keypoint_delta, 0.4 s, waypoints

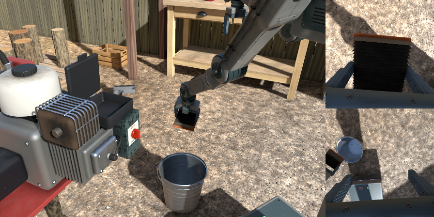R 368 387 1463, 0 100 0, 85 0 52, 110. L 119 769 1243, -1 94 34, 95 12 -29, 97. Camera 1381, 0 50 87, 100 0 0

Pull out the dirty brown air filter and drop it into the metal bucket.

R501601500500500501500499501 L500601500489498504509500497
